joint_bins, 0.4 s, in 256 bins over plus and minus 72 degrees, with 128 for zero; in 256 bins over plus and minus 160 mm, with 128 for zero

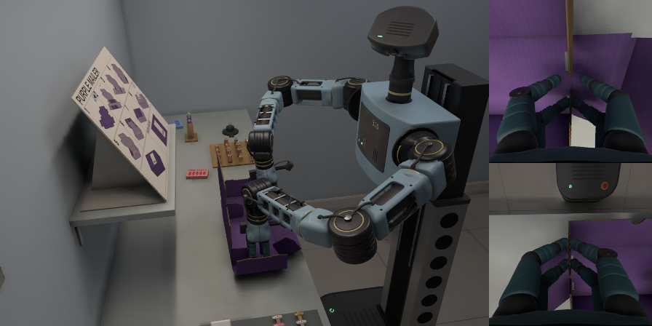R joints 85 42 -99 112 89 -83 -20, 390 -123 825, -12 0 -99, 0 100 0, 0, tips 19 -8 130, 19 5 130, -19 5 131, -19 -7 131. L joints 71 33 -87 96 73 -84 -27, 471 105 789, 2 0 -100, 1 100 0, 25, tips 19 21 131, 19 -21 131, -19 -7 126, -19 7 127. Torso joints 634. Base. Camera 603 1024 1620, -10 -87 -49, -99 13 -4

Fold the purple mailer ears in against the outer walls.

129 125 127 121 134 126 123 0 128 128 128 128 128 128 128 128 128 128 128 128 128 128 128 128 128 128 128 60 128 128 128 128 128 128 128 128 128 128 128 128 128 128 128 128
